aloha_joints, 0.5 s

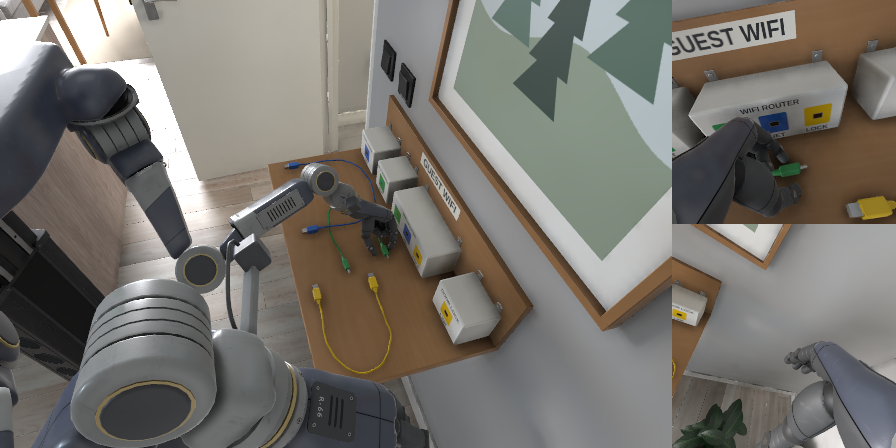R joints 45 96 -46 83 68 -104 30, 547 -257 347, 0 0 -100, 100 0 0, 96, tips 15 -12 123, 21 106 124, 4 106 125, -13 107 122, -28 104 102. L joints -39 50 77 89 -17 -67 -6, 609 216 15, 23 -41 -88, -87 -50 0, 16, tips 15 -25 124, 15 -68 126, 7 -43 74, -10 -40 66, -22 -39 59. Torso joints 568. Base. Camera 543 -344 766, -5 64 -77, 100 8 0
[-0.687, 0.865, 1.337, 1.553, -0.293, -1.169, -0.103, 0.17, 0.015, -0.025, 0.124, 0.015, -0.068, 0.126, 0.007, -0.043, 0.074, -0.010, -0.040, 0.066, -0.022, -0.039, 0.059, 0.778, 1.680, -0.805, 1.453, 1.183, -1.808, 0.518, 1.00, 0.015, -0.012, 0.123, 0.021, 0.106, 0.124, 0.004, 0.106, 0.125, -0.013, 0.107, 0.122, -0.028, 0.104, 0.102, 0.568, 0.000, 0.000, 0.000]

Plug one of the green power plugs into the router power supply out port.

[-0.587, 0.870, 1.305, 1.499, -0.199, -1.256, -0.270, 0.00, 0.016, -0.039, 0.122, 0.016, -0.057, 0.122, 0.007, -0.043, 0.069, -0.010, -0.040, 0.061, -0.021, -0.040, 0.056, 0.780, 1.679, -0.805, 1.454, 1.183, -1.808, 0.519, 1.00, 0.015, -0.012, 0.123, 0.021, 0.106, 0.124, 0.004, 0.106, 0.125, -0.013, 0.107, 0.122, -0.028, 0.104, 0.102, 0.568, 0.000, 0.000, 0.000]
